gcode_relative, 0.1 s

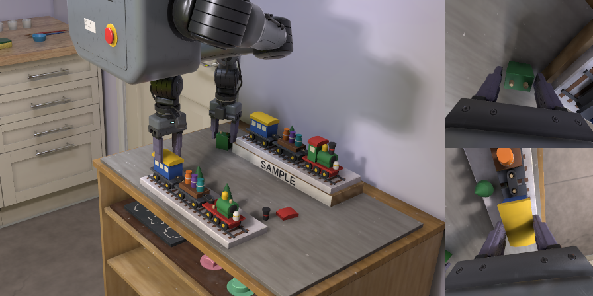R 169 127 126, 0 0 -100, -100 -1 0, 50. L 481 259 53, -1 0 -100, 42 -91 0, 58. Base. Camera -677 -1137 871, 58 70 -43, 78 -62 4

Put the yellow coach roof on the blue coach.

T1 G91 G1 X-0.3 Y-0.6 Z-1.2 A0.0 B0.0 C0.0 S43.1
T2 G91 G1 X-0.3 Y0.2 Z-1.3
